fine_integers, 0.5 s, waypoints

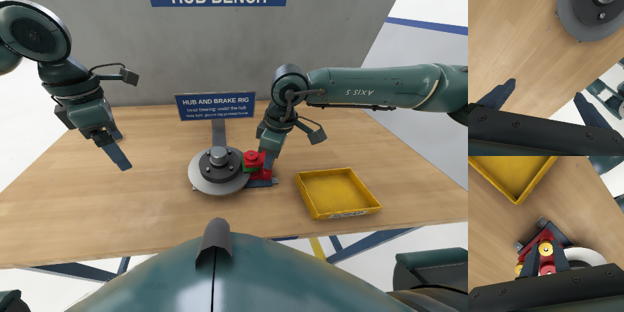R 394 -132 86, 1 0 -100, -85 53 0, 23. L 391 229 168, 0 0 -100, -87 -50 0, 110. Base. Head -5 46. Camera 110 -7 412, 69 -6 -72, -9 -100 0
39370,-13231,8637,-15234,27400,23,2335,39139,22928,16827,-27201,15714,74,11000,0,0,0,-885,8030

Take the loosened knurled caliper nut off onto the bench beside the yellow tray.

39297,-13235,8919,186,31363,-34,4135,39144,22910,16849,-27202,15714,73,11000,3,1,0,-892,8027
